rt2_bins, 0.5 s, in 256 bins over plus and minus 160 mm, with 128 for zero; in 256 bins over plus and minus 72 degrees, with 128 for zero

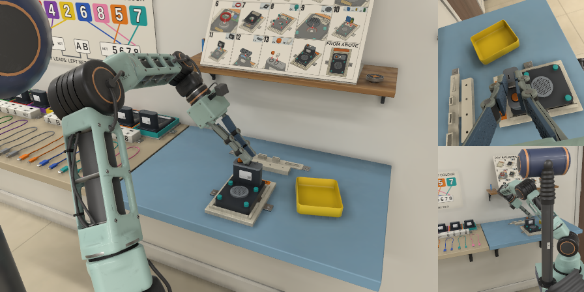R 514 140 122, 18 -67 -72, -97 -25 -1, 15. Base. Camera -148 -317 578, 68 56 -48, 63 -77 -1

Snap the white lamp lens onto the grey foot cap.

0 128 128 121 128 128 128 255 128 128 128
